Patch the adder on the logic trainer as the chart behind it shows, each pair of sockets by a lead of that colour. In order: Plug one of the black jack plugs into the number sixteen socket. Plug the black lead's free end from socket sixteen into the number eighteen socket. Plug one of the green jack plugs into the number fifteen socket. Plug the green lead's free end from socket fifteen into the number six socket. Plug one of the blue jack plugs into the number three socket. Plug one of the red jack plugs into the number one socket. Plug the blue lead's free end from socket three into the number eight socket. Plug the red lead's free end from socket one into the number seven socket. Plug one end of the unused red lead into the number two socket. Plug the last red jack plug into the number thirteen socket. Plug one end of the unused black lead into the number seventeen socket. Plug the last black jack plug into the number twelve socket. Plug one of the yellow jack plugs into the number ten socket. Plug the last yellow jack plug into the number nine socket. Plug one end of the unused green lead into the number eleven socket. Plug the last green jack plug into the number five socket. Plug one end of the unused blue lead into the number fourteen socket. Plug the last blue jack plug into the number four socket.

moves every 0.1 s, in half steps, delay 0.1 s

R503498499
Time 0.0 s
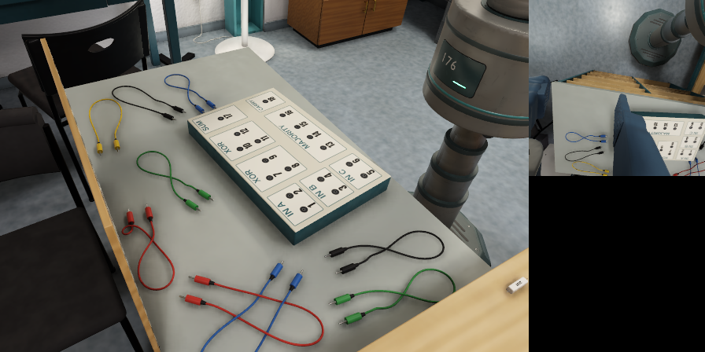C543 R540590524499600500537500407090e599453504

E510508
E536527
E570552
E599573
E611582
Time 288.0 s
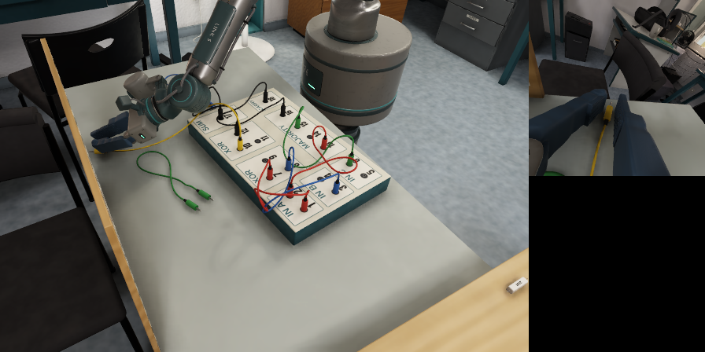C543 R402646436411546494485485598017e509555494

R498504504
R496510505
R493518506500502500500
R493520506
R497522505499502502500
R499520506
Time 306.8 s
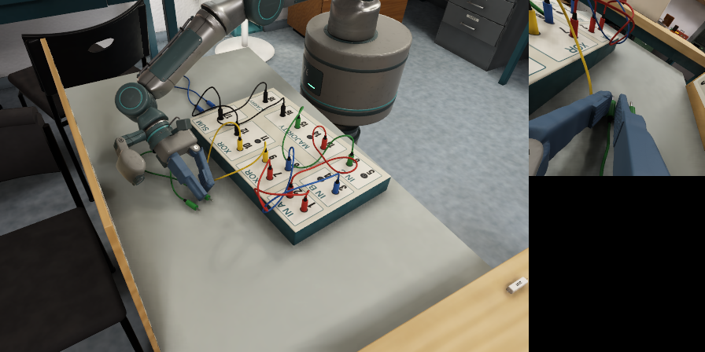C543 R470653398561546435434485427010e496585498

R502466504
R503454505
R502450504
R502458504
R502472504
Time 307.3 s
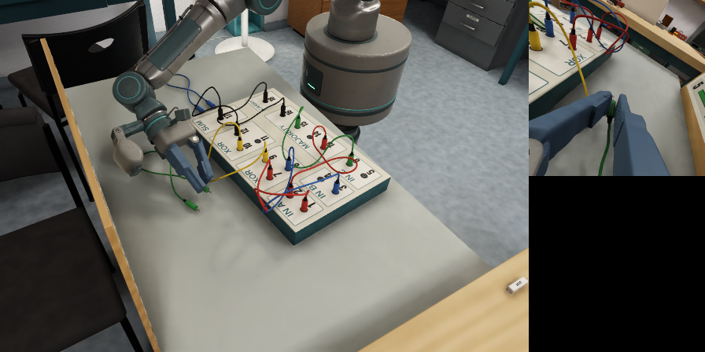C543 R470646398561546435433485427010e496578498

hold
hold
hold
hold
R506480504
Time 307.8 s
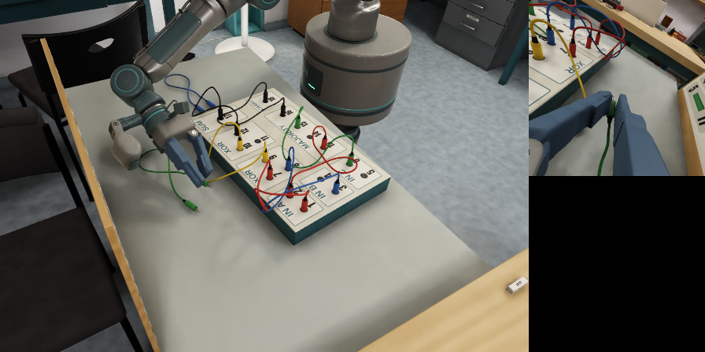C543 R470643398561546435434485427010e496576498

R510462506
R515432512499500503500
R515416517503500505500
R511408521514500522500
R505418527527500540500
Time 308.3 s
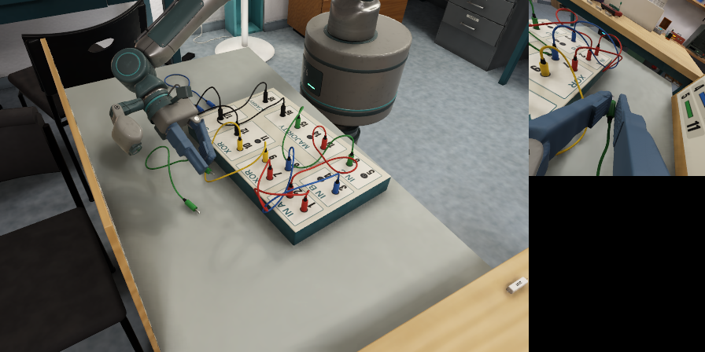C543 R472632399560547435433484427010e499563500

R502436539535500554500
R503456553537498557500
R504478571536494558500
R511490583536492558500
R534498588536488558500
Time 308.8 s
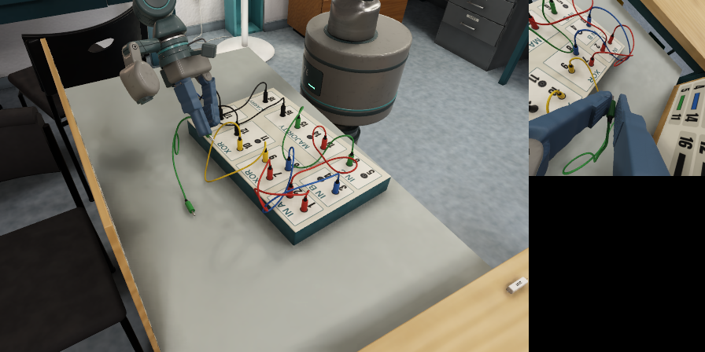C543 R473618409534581452442478422010e514533505

R561500585537486557500
R587504570538484557500
R598506557537484555500
R592518544536484556500
R574534537536486554500
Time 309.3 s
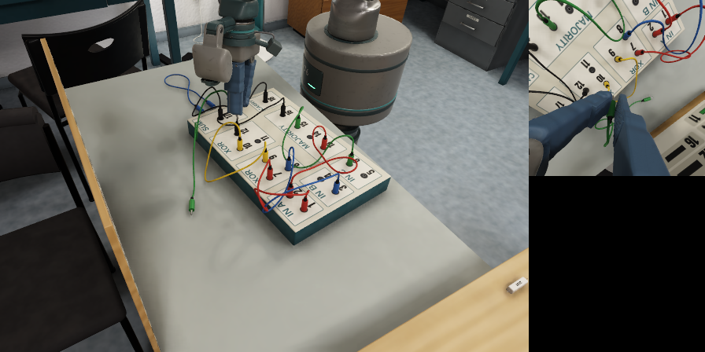C543 R489619428493598481462480410010e538511512

R546550525535490551500
R522558515533494546500
R507562508521498531500
R501560504509500516500
R499546504502500506500
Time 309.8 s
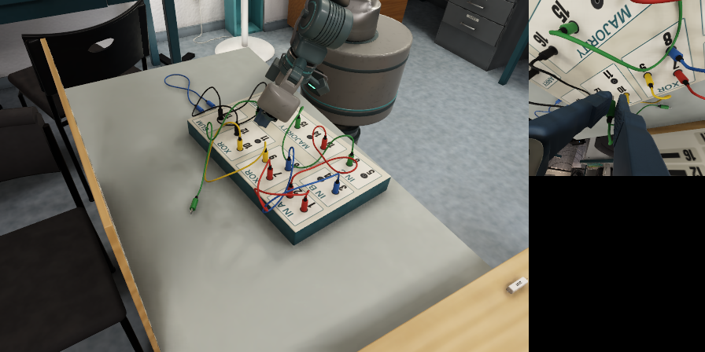C543 R499632433456589506475493404010e551515501

R501530504
R503512503
hold
hold
hold
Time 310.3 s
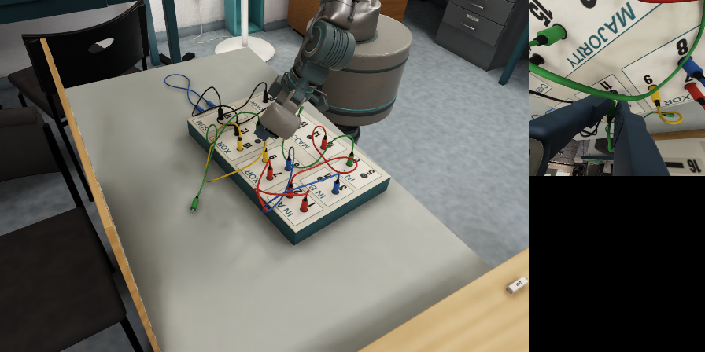C543 R499639433453588506475494403010e551518497

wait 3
R501502502
R501508502502500499500
R501510502
R501508502
R501510502
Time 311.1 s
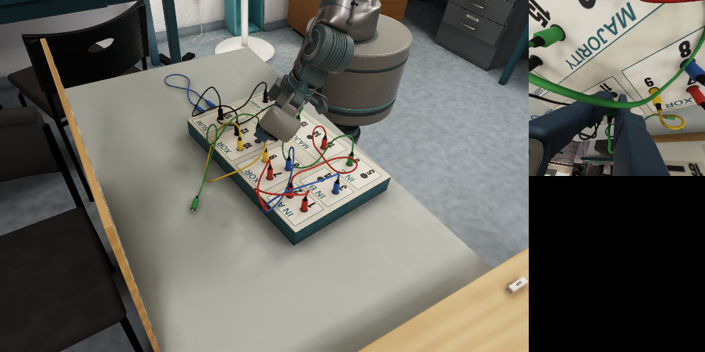C543 R499641433454588507475495403010e550519496

R501512502
R501510502
hold
hold
hold
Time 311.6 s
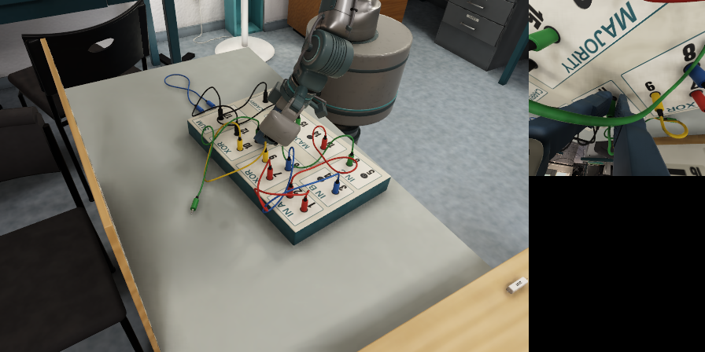C543 R499643433453588508475495403009e550521495

R500498500498500501510
R499496498498500501506
hold
R499496498499500498500
R499494504495500483500
R498492507490500465500
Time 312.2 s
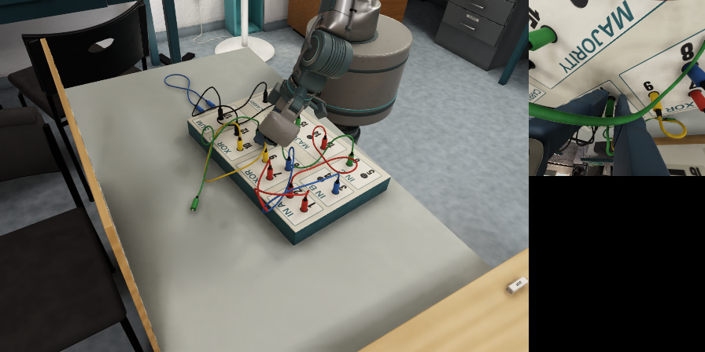C543 R499643433454589507474495403016e550521495

R492490509487500456500
R493492506487500456500
R495494505490500465500
R499494504493500475484
R501494504496500487500
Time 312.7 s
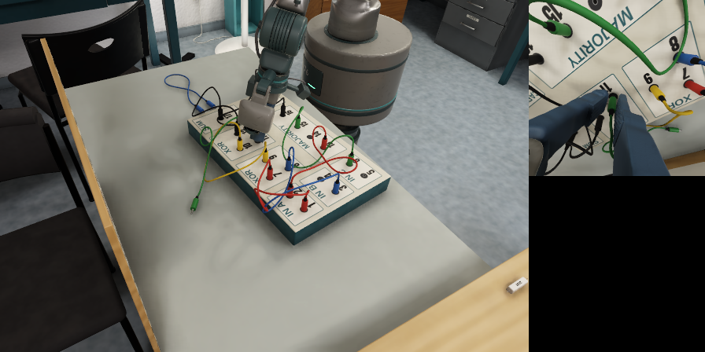C543 R497642434485599498473494404016e541518501

hold
hold
hold
hold
hold
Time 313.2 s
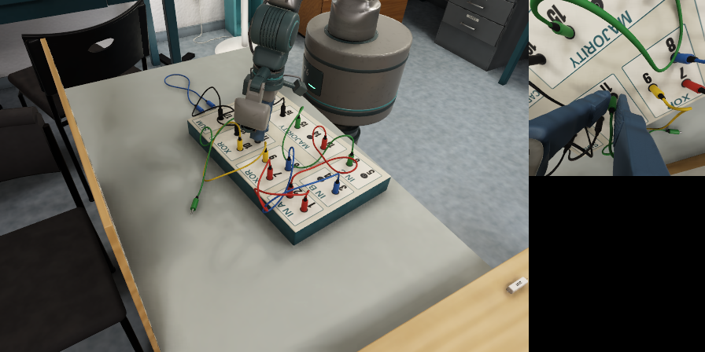C543 R497641434489599497473494404011e539518502

hold
hold
R501498504
R501500504
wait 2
R502498501505500505500
R502498501507500510500
R502500501505500511500
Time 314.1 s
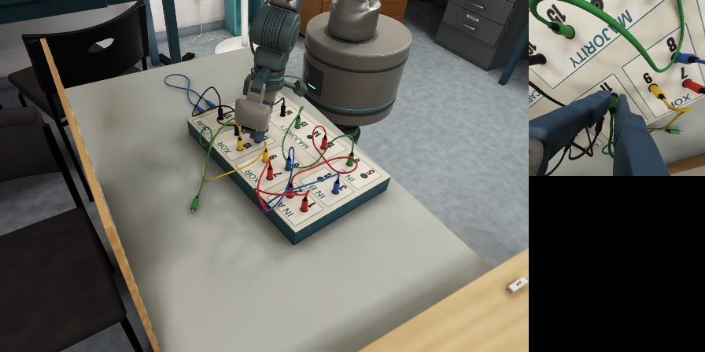C543 R498642434487599499473496404011e540518502

R502502501
R501508502500500500500
R501514502
R501520502
R501522502
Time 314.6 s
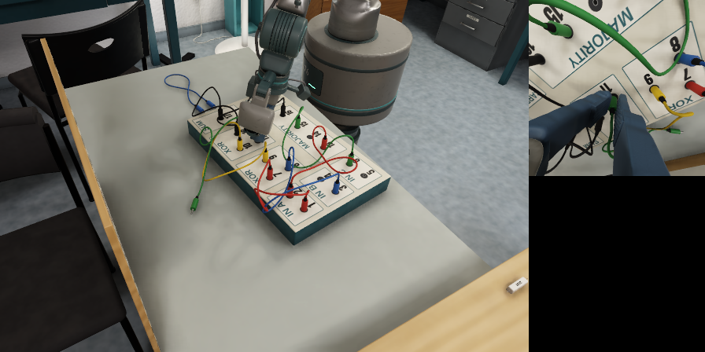C543 R498642434483599501473496404010e541519500

R501522502
hold
hold
R501504502
R501496502
R501494502
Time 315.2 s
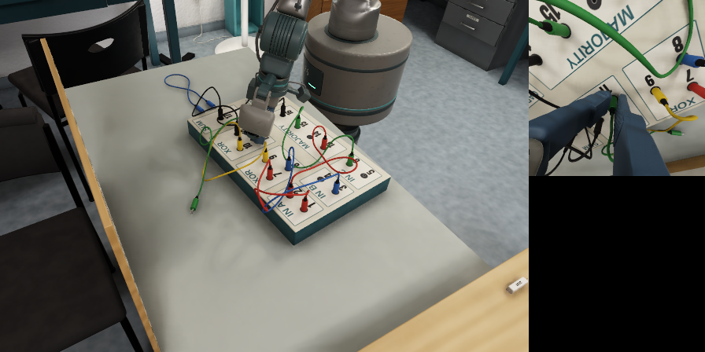C543 R498643434483599501473497404011e541520500

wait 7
R500492500
hold
hold
hold
R500490500
hold
hold
hold
hold
hold
R500494500498500501510
R499496498498500501508
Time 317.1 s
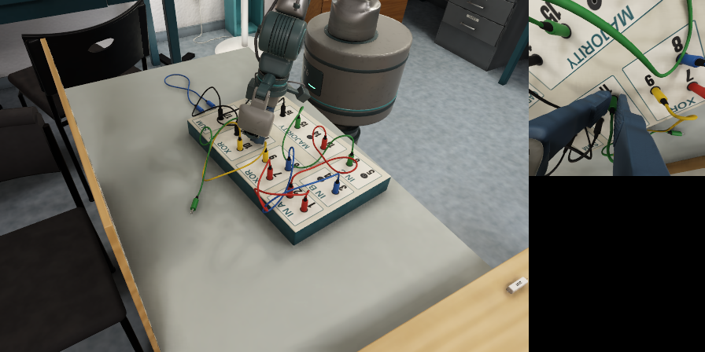C543 R498643434484599501473497404011e541519500

R499494498
R502488499500500500511
R506466500
R508440500
R508410498491506496500
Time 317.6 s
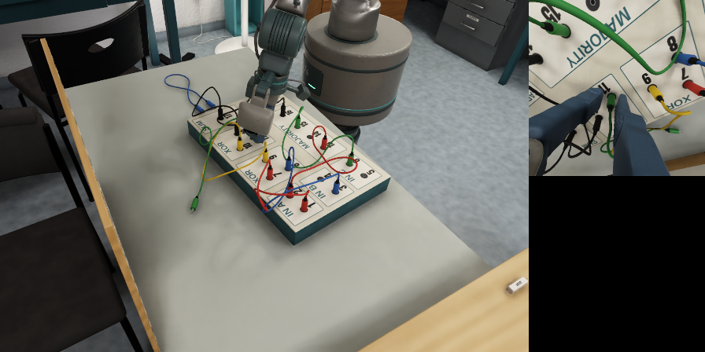C543 R498641433484599501473496404029e541518501

R502392491479512493500
R484398474466520485500
R468424454457526479500
R449456438451530474500
R441474430452530471500
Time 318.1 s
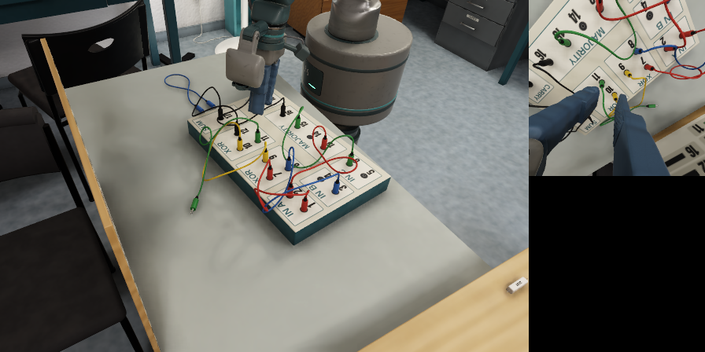C543 R496619428491598482460480411029e542509512

R435486425452530468500
R434492425453528465500
R435496425453526463500
R435498426456524460500
R436506426457522457500
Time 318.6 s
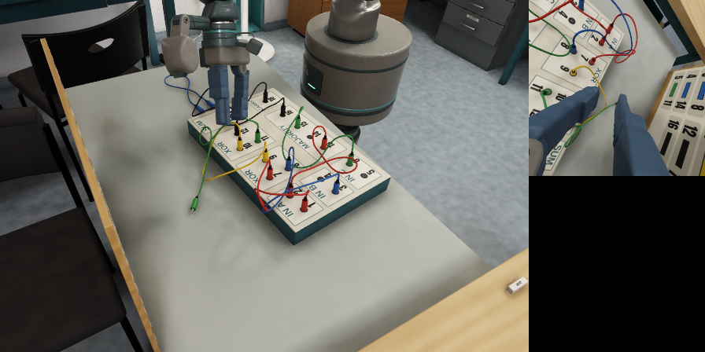C543 R480615409508584446432464436029e528517511

R437518430457520455500
R450540443457518452500
R464564457459516451500
R481588474463512453500
R491600489468510458500
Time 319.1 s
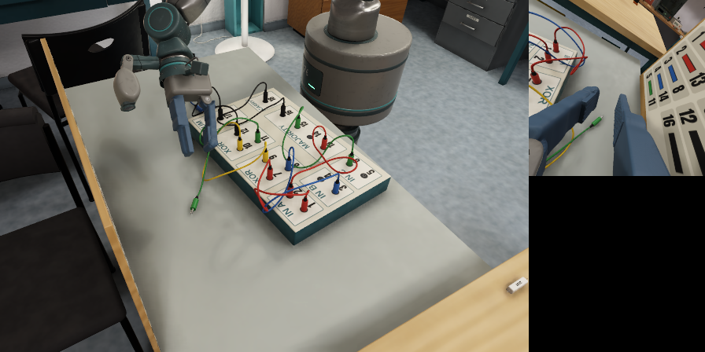C543 R466622393524554419412477459029e510539504

R497596497480506475500
R497582500490502490500
R500556500
R499538502
R500514503
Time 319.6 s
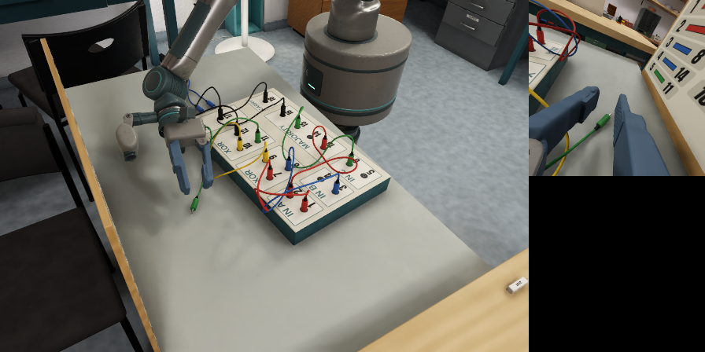C543 R464643391529536411407489465029e500560500

hold
hold
hold
R502498501
hold
hold
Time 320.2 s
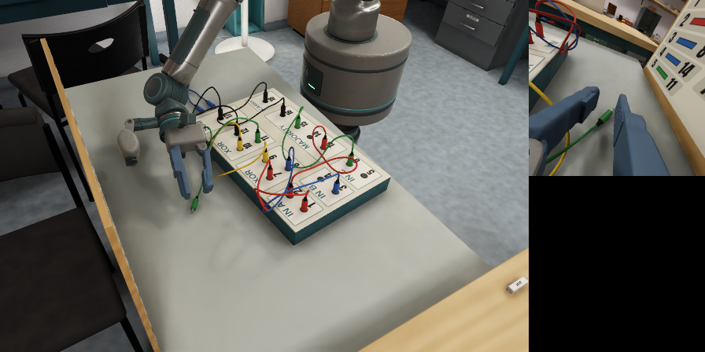C543 R464646391529536411407489465029e500562499

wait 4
R502498504
hold
hold
hold
R502504501
R500514500
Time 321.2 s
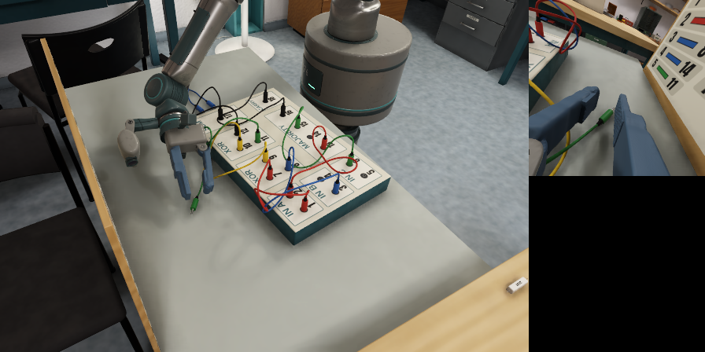C543 R464646391529536411407489465029e500562499

R499526502500502500500
R499528502
R499522502
R499512502498500499485
R499506502
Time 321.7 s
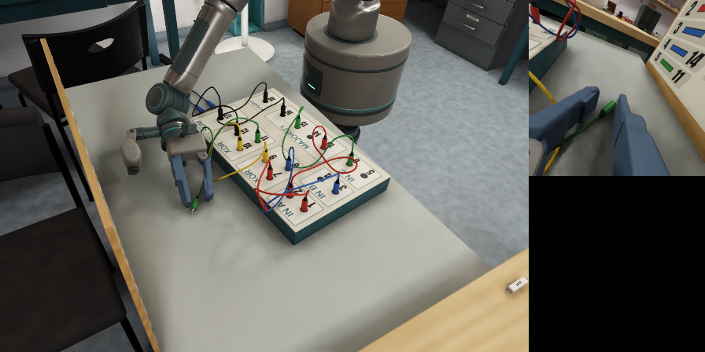C543 R463652391528536411407489466029e499567498

hold
R499506502501502503474
hold
hold
hold
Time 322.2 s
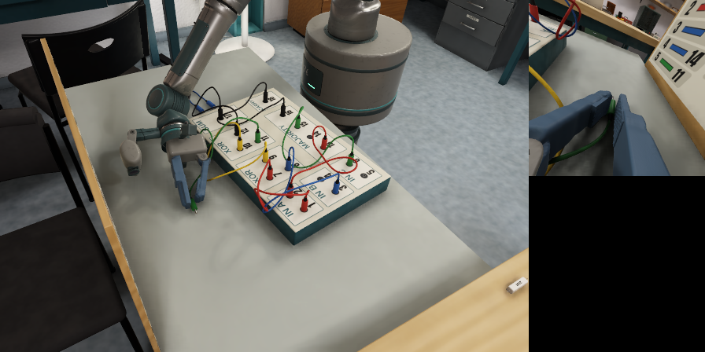C543 R463653391528535411406489467010e499568498

R502500501
R502496501
R502492501
R502478501
R502464504
R502452504
R502452504
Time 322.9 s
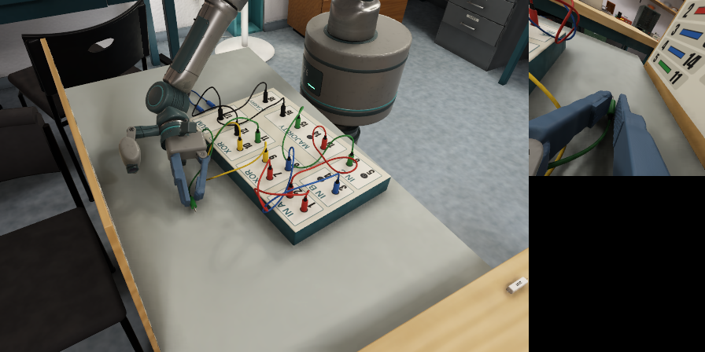C543 R463650391527536411406489467010e499565499

R502460501
R502474501
R500486503
hold
hold
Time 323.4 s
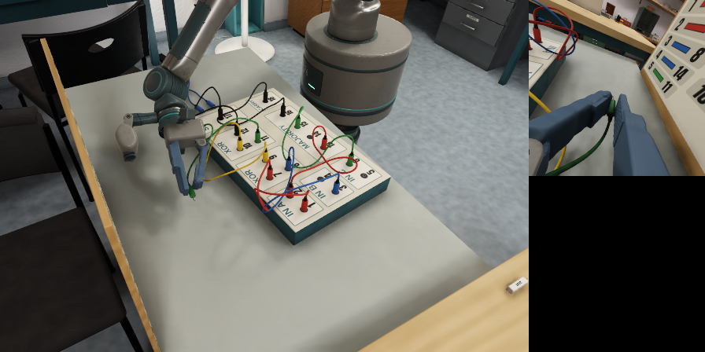C543 R463642391528536411406489467010e500560500

hold
R502482501
R502462501
R503432502
R504412505504496501500
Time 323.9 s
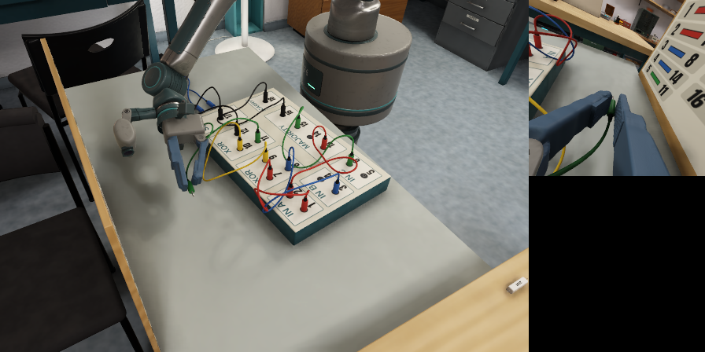C543 R463638391528536411406489467010e501557500

R518390510520488507500
R537386516535478512500
R571398524545474519500
R596424533549472520500
R617454540549472521500
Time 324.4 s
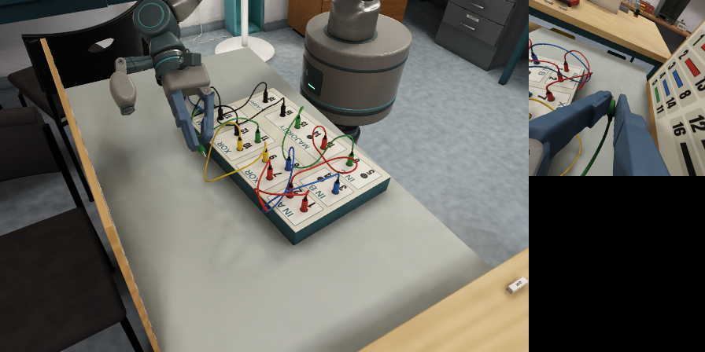C543 R473614394535558426413491452010e510539504

R626478542547474520500
R632496542542476520500
R633502539542478521500
R635502534540480524500
R634502524537482528500
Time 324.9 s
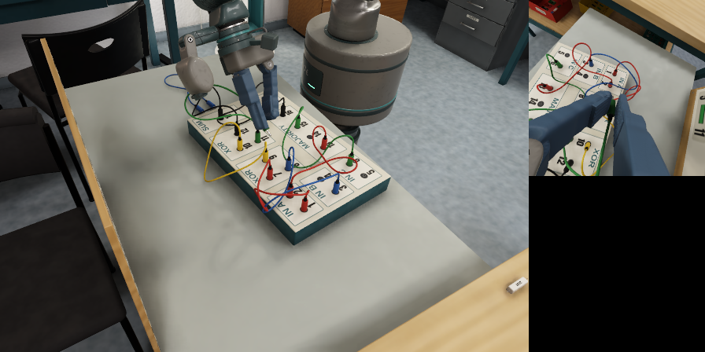C543 R504610403533585460425498433010e529522504

R635502514534484532500
R632502507534486534500
R629504501533488538500
R625512500532488541500
R615532500530488546500
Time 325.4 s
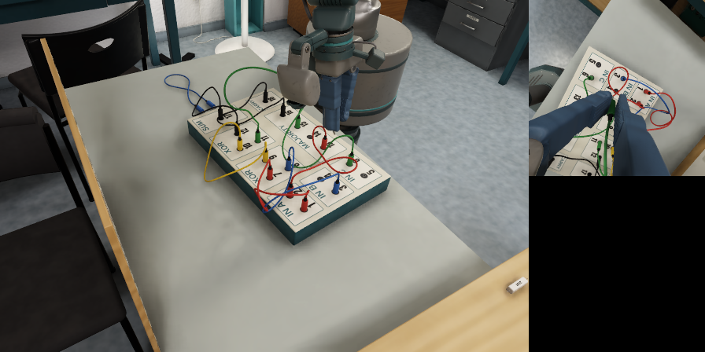C543 R537611405509599490434499425010e552516499

R601554502530488548500
R572578501528490547500
R544590501526492543500
R518586504518496527500
R505570504508498514500
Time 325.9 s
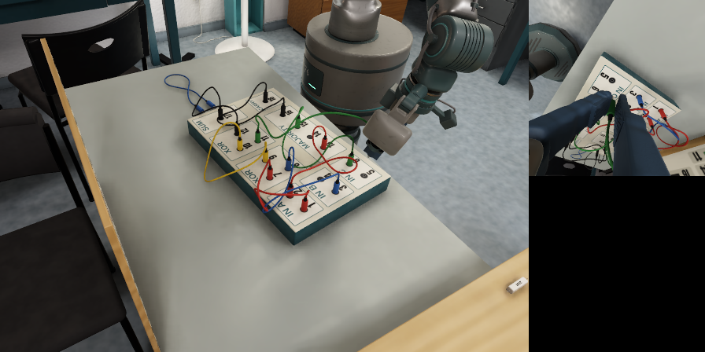C543 R556629405471595514443495418010e572528485

R498546504
R501528504
R501510502
R501502502
hold
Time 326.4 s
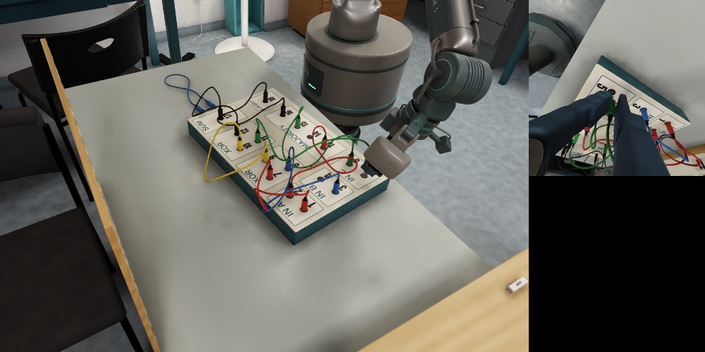C543 R556638405468593515443494418010e575535481

hold
hold
hold
hold
hold
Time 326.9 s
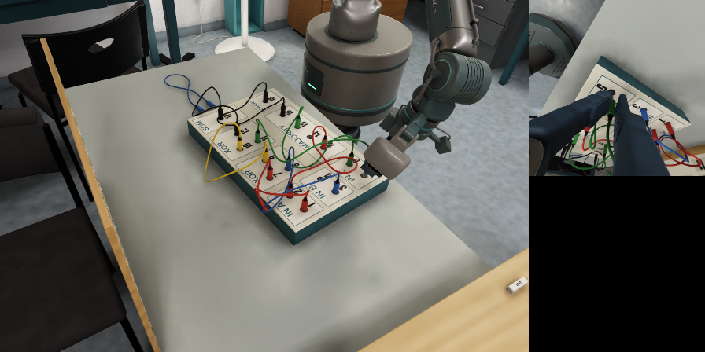C543 R556638405468594515443494418010e574535480

hold
R502498503
R502500503
R504502505
R505504506
hold
R504500505
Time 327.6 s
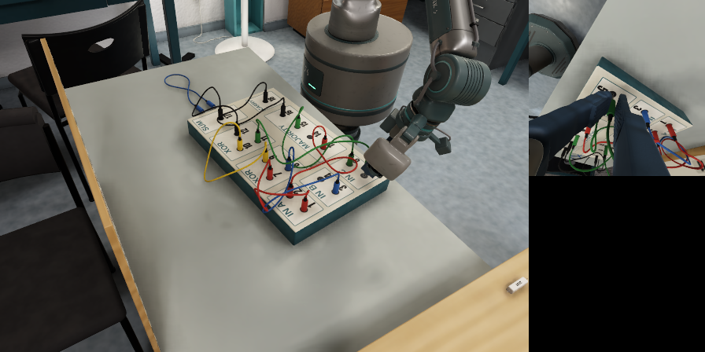C543 R557640405468594515443494418010e575535480

R501502504
R500506503
R500512503
R501514502
hold
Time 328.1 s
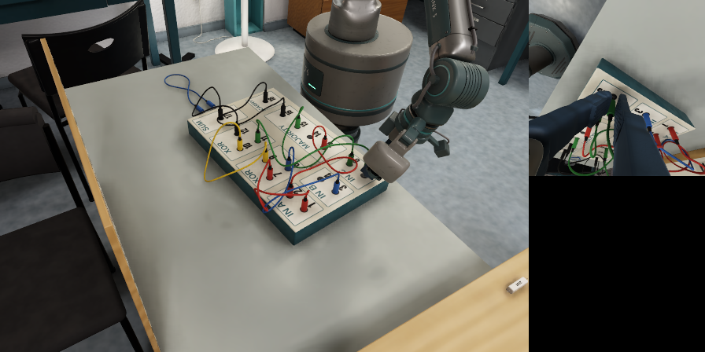C543 R557642406468593515443494418010e575536480

R501504502500500500500
hold
hold
hold
R500498500500500500510
R499496498500500500506
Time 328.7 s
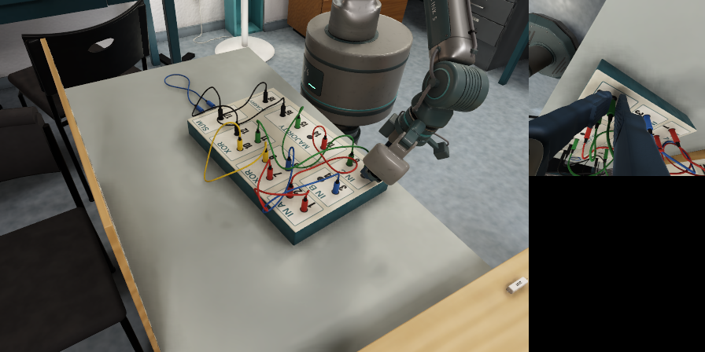C543 R557642406468593516443494418010e575537479

hold
R498496501496500498500
R496494508487500482500
R494490512477500468500
R492488513477500468500
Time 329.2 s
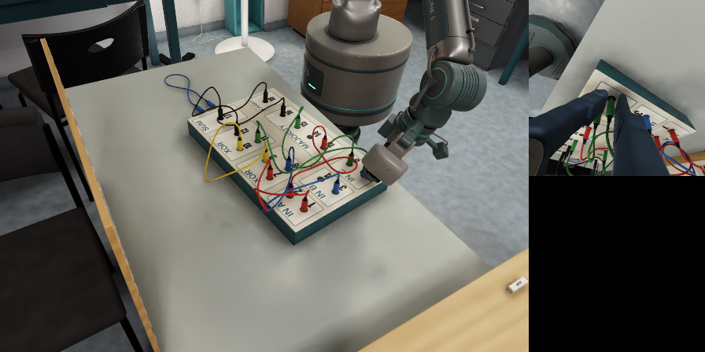C543 R557642405471595514443495418016e573535481

R497492510482500476484
hold
R501498502496500495500
hold
hold
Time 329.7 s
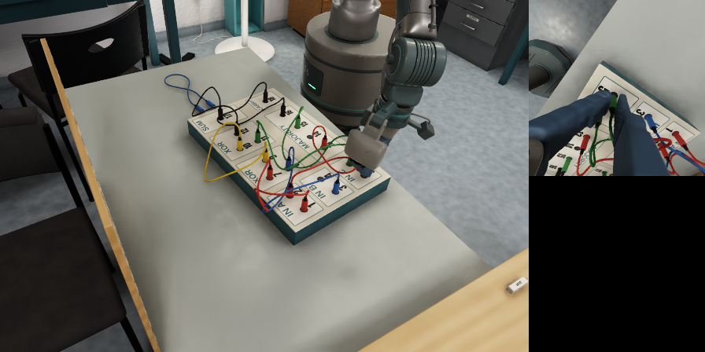C543 R555641407488599501442494419010e567526487

R502498503
R502500503
hold
hold
R502498503505500504500
R504498502508500511500
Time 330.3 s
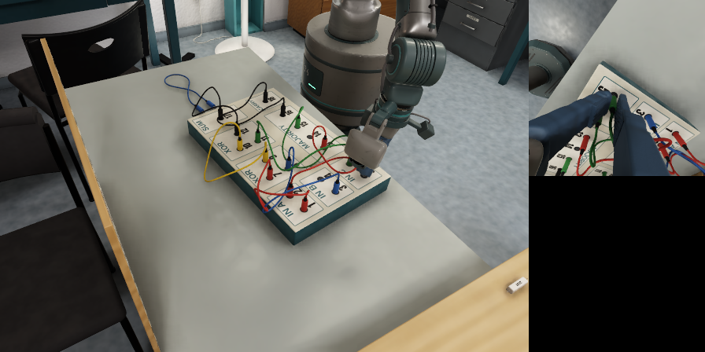C543 R555641407488599501442494419010e567526487

hold
R502502503
R500506503
R500510503
R500514503
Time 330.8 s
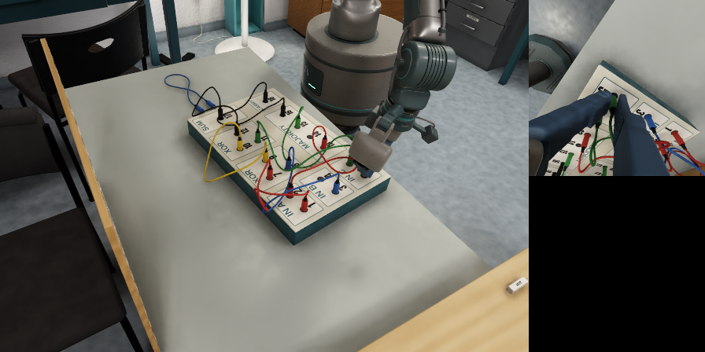C543 R556641406484599504442494419010e569528485

R501516504
R501518504
R501522504
hold
hold
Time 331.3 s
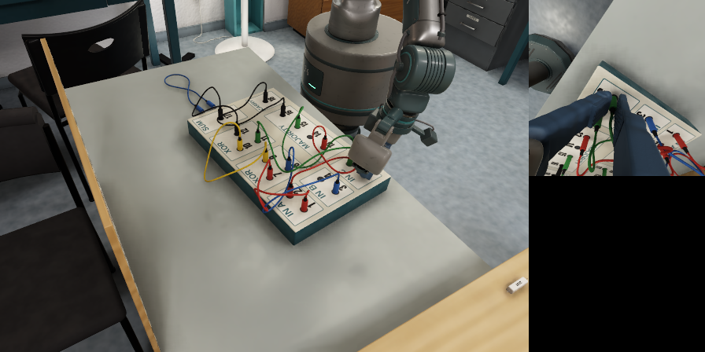C543 R555643406483599504442494419010e569529485

hold
R501502504
R501494504
R501492504
hold
